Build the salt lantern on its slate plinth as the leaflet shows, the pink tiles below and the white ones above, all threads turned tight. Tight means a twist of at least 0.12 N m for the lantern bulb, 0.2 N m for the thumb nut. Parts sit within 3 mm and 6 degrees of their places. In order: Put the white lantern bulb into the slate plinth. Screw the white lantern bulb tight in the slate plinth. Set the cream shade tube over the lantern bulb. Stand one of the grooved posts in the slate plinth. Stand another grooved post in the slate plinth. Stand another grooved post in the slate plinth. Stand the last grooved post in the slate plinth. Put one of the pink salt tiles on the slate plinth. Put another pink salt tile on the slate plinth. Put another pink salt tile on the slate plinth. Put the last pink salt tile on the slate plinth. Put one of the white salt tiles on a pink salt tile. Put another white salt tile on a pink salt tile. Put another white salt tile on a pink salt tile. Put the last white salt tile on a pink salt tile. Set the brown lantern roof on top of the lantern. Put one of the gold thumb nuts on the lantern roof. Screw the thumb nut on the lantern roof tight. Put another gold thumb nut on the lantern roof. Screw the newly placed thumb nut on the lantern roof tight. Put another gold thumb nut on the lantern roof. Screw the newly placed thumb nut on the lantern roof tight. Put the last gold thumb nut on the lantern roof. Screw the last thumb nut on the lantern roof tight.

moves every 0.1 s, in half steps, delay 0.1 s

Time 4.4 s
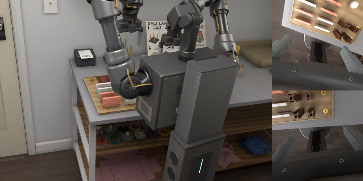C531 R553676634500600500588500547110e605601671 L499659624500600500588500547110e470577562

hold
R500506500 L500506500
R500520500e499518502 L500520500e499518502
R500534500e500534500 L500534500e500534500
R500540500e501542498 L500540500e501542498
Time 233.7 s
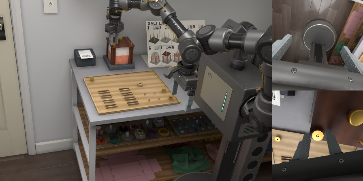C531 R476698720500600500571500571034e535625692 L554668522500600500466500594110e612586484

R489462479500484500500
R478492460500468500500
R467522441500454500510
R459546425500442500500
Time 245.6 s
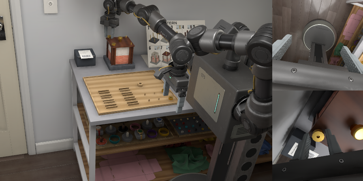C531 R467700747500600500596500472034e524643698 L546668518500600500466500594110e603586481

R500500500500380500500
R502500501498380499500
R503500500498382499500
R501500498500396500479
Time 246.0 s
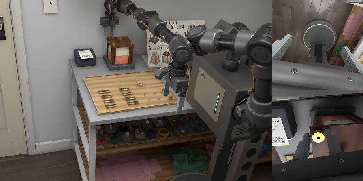C531 R467700747500600500582500557034e524651702 L546668518500600500466500594110e603586481

R500500500500478500500
R498500499500568500500
R500500497500612500500
R500500497500622500500
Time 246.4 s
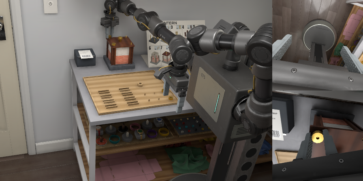C531 R467701747500600500584500555024e524652702 L546668519500600500466500594110e603586481

R500500497500624500500
R500500497500624500500e497456480
R500500497499622502500
R500500497499622502500
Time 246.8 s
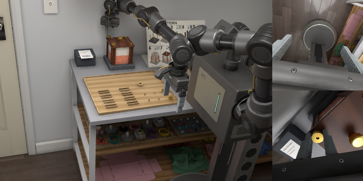C531 R468701747500600500595500468024e524645699 L546668518500600500466500594110e603586481

R497500498500622500500
R497500498500606500510
R497500498499522502500
R498500499499434502500
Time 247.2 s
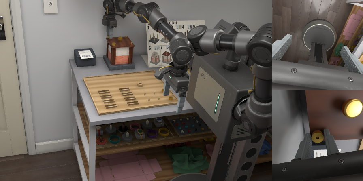C531 R467701747500600500547500412034e523638695 L546668518500600500466500594110e603586481

R502500501500390500500
R502498501500380500500
R500500500500380500500
R501502498500380500500
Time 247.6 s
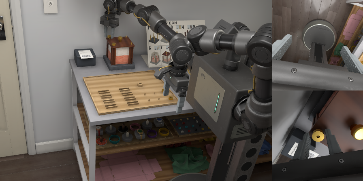C531 R467700747500600500596500472034e524643698 L546668518500600500466500594110e603586481

R501500498498380499500
R500498500498380499500
R502500501500382500500
R501500498500396500479
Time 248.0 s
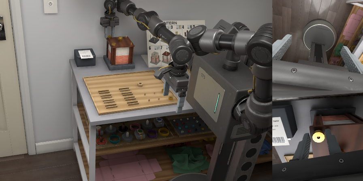C531 R467700747500600500582500557034e524652702 L546668518500600500466500594110e603586481

R501500498500478500500
R501500498500568500500
R498500499500612500500
R498500499500620500500
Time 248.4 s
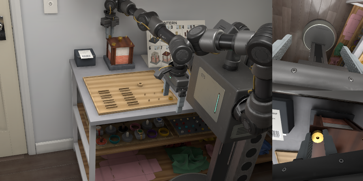C531 R467701747500600500584500554024e524653702 L546668518500600500466500594110e603586481

R498500499499622502500
R498500499500624500500
R498500499500622500500e497452478
R498500499499620502500
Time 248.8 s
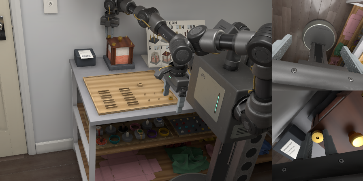C531 R467701747500600500595500468023e524647700 L546668518500600500466500594110e603586481

R498500499500620500500
R498500499500606500510
R498500499500522500500
R497500498500432500500
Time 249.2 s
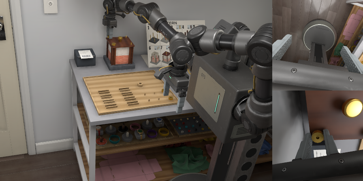C531 R467701747500600500547500412033e523639695 L546668518500600500466500594110e603586481

R500500500500390500500
R502500501499380502500
R502500501499380502500
R500500500500380500500
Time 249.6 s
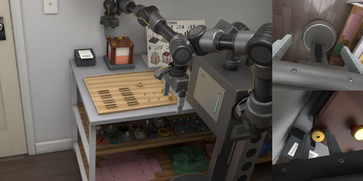C531 R467701747500600500596500472033e524644698 L546668518500600500466500594110e603586481

R501500498500380500500
R501500498498380499500
R501500498498380499500
R501500498500388500479
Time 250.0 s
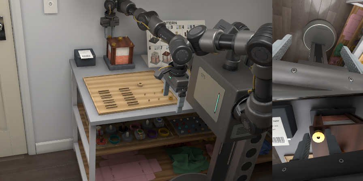C531 R467701747500600500582500557033e524652702 L546668518500600500466500594110e603586481

R500500500500428500500
R500500500500472500500
hold
hold
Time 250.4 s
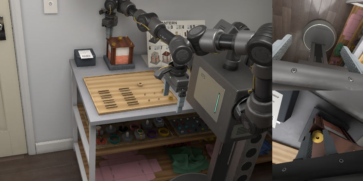C531 R467701747500600500550500587024e524654703 L546668518500600500466500594110e603586481

hold
hold
R498500499500550500500
R498500499500600500500
R498500499500620500500
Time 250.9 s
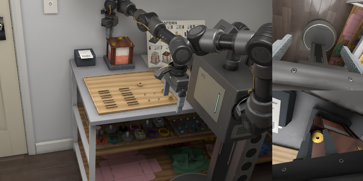C531 R467701747500600500570500572024e524654702 L546668518500600500466500594110e603586481

R498500499500620500500
R498500499500620500500
R498500499500620500500
R498500499500622500500
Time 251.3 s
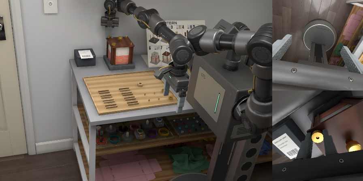C531 R467701747500600500600500491024e524649701 L546668518500600500466500594110e603586481

R498500499500622500500
R498500499500622500500
R498500499500604500510
R498500499500520500500
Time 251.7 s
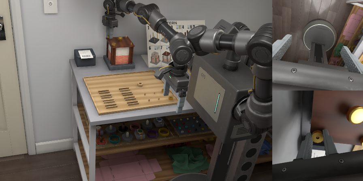C531 R468701747500600500556500417024e523640697 L546668518500600500466500594110e603586481

R497500498500432500500
R498500499500388500500
R502500501500380500500
R503500500500380500500
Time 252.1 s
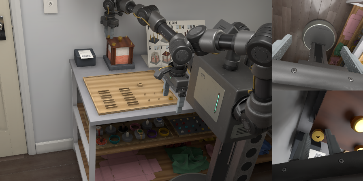C531 R467701747500600500588500452034e523643698 L546668518500600500466500594110e603586481

R501500498500380500500
R500500500498382499500
R500500500498382499500
R501500498499380502500
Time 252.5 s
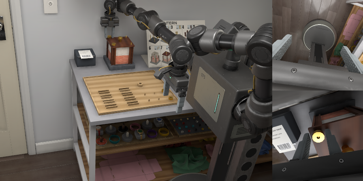C531 R467701747500600500592500539034e524651701 L546668518500600500466500594110e603586481

R501500498500398500479
R500500500500480500500e499484494
R498500499500568500500
R500498497500612500500
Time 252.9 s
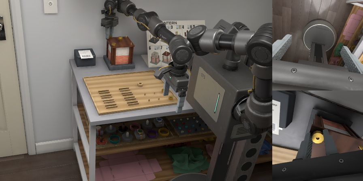C531 R467701747500600500570500572024e524653702 L546668519500600500466500594110e603586481

R500498497500622500500
R500498497500622500500
R500498497500622500500
R500498497500624500500
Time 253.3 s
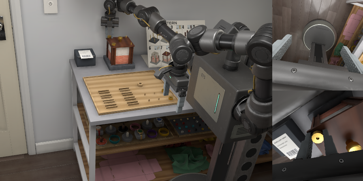C531 R467701747500600500600500492024e524645699 L546668519500600500466500594110e603586481

R500498497500622500500
R497498498500622500500
R497498498500606500510
R497498498500524500500
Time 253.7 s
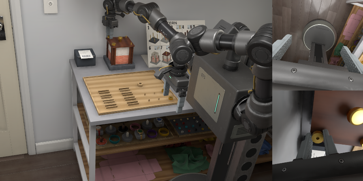C531 R468701747500600500557500418024e523638695 L546668518500600500466500594110e603586481

R497498498500434500500
R502500501500390500500e505516514
R502500501499382502500
R500498500499380502500
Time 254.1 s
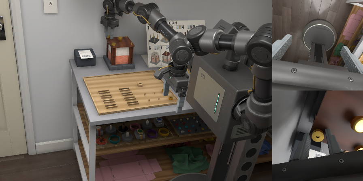C531 R467701747500600500588500452034e523639696 L546668518500600500466500594110e603586481

R501500498500380500500
R501500498500380500500
R500500500500382500500
R500500500498382499500
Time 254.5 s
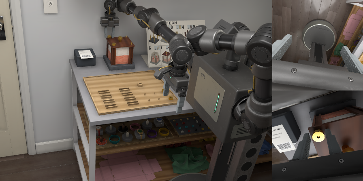C531 R467701747500600500592500538034e524647700 L546668518500600500466500594110e603586481

R501500498498396499479
R501500498500480500500
R500500500500568500500
R500500500500612500500
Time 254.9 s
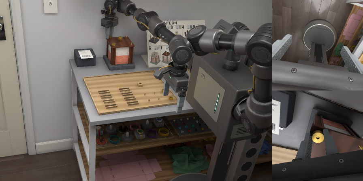C531 R467701747500600500570500571025e524652702 L546668519500600500466500594110e603586481

R500500497500620500500
R500500497500622500500
R498500499500622500500e496454476
R498500499500620500500
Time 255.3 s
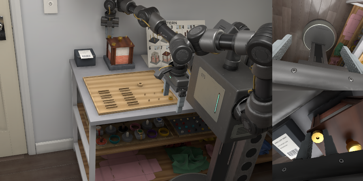C531 R467701747500600500600500491024e524646700 L546668519500600500466500594110e603586481

R498500499500620500500
R498498499500622500500
R498498499500604500510
R497498498500522500500
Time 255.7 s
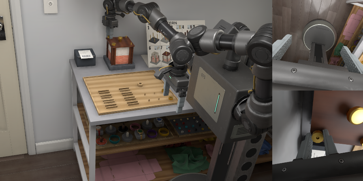C531 R468701747500600500556500417024e523638695 L546668518500600500466500594110e603586481

R497498498500432500500
R502502501500390500500
R502502501500380500500
R500500500500380500500
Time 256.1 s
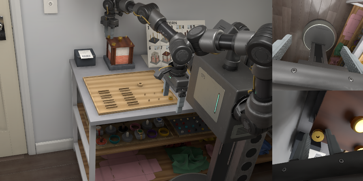C531 R467701747500600500588500452034e523639696 L546668518500600500466500594110e603586481

R501500498498380499500
R501500498498382499500
R503500500500382500500
R501500498500380500500
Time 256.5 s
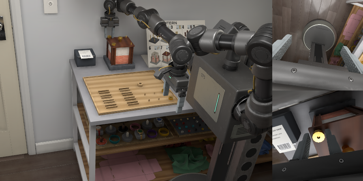C531 R467701747500600500592500538034e524648700 L546668518500600500466500594110e603586481

R501500498498396499479
R500500500498478499500
R500500500500568500500
R498498499500612500500
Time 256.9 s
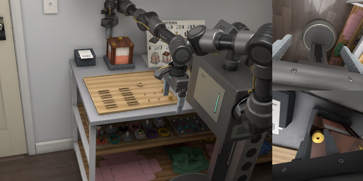C531 R467701747500600500570500572024e524653702 L546668518500600500466500594110e603586481

R500498497499622502500
R500498497500624500500
R500498497500622500500
R500498497500620500500
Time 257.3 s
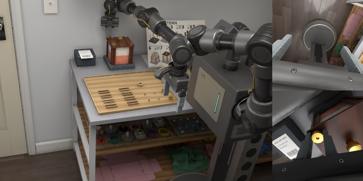C531 R467701747500600500600500491024e524647700 L546668519500600500466500594110e603586481

R498498499500622500500
R498498499500622500500
R498498499500616500510
R497498498500572500500
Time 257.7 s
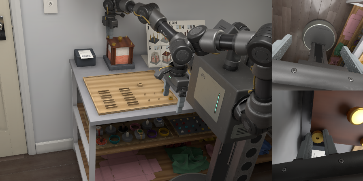C531 R468701747500600500556500417024e523639696 L546668518500600500466500594110e603586481

R497498498500528500500
R498498499500508500500
hold
hold
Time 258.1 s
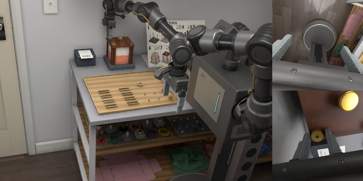C531 R467701747500600500536500407034e523637694 L546668518500600500466500594110e603586481

hold
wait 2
R502500501500450500500
R502500501500400500500
R500502500500380500500
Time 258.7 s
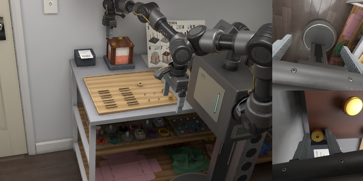C531 R467701747500600500557500418034e523638695 L546668518500600500466500594110e603586481

R500500500500380500500e503526515
R501500498500382500500
R500498497500380500500
R501500498500380500500
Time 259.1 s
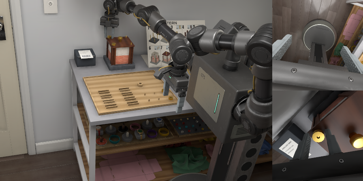C531 R467701747500600500600500494034e524644698 L546668518500600500466500594110e603587481

R502502501498380499500
R502500501498380499500
R501500498500396500479
R501500498500480500500
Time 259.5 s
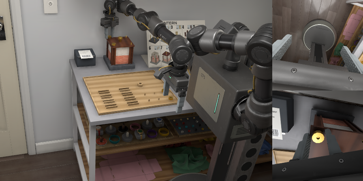C531 R467701747500600500568500573034e524652702 L546668519500600500466500594110e603587481

R501500498500570500500
R498498499499612502500
R498498499499620502500
R498498499500622500500
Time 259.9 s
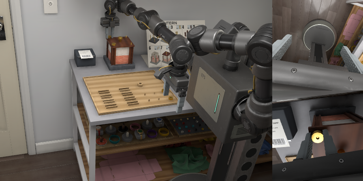C531 R467701747500600500594500535024e524651701 L546668518500600500466500594110e603586481

R498498499500622500500
R498498499500620500500
R498498499500620500500
R498498499500620500500
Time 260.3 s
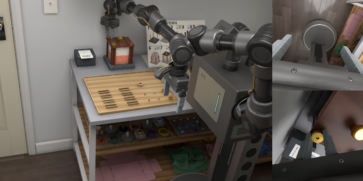C531 R467701747500600500585500448024e524643698 L546668518500600500466500594110e603586481

R498498499500604500510
R498498499500522500500
R498498499500432500500
R498498499500388500500
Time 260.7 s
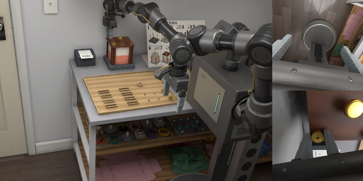C531 R467701747500600500558500418033e523638695 L546668518500600500466500594110e603587481

R500500500500378500500
R503500500500378500500e506536522
R501500498497380500500
R500500500498382499500
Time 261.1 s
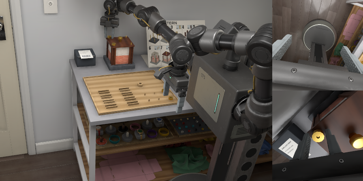C531 R467701747500600501600500494034e524645699 L546668518500600500466500594110e603586481

R502502501500380500500
R501500498500380500500
R501500498500398500479
R501500498498478499500
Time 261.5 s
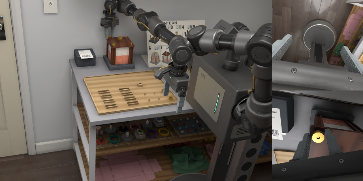C531 R467701747500600500568500573034e524653702 L546668518500600500466500594110e603586481

R498500499498568499500
R498498499500612500500
R498498499502622501500
R498498499500622500500
